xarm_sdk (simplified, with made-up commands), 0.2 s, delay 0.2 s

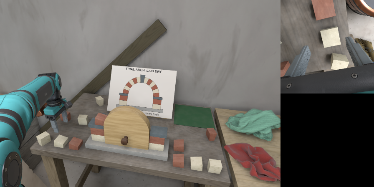R 498 57 122, -1 -5 -100, -97 26 0, 70. Base. Camera -253 -265 696, 88 -7 -48, -7 -100 2
arm.set_servo_cartesian([498.2, 57.4, 121.9, 180.0, -3.0, -104.9])
arm.set_gripper_position(538)
base.move(0.0, 0.0, 0.0)

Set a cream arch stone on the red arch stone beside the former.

arm.set_servo_cartesian([496.8, 74.9, 68.3, 179.9, -0.2, -104.9])
